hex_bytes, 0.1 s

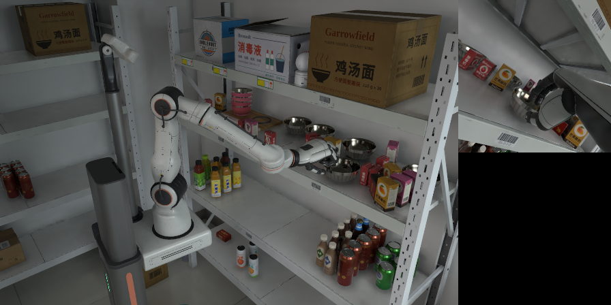R 365 697 1321, 58 76 29, 67 -65 34, 27, tips 21 42 176, 34 90 178, 9 91 177, -14 58 94, -30 56 85. Camera 768, -1 43 90, 100 3 0

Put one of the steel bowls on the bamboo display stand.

8017DF823800800800D9380080D8008007EC8008007EC800800800800800800800
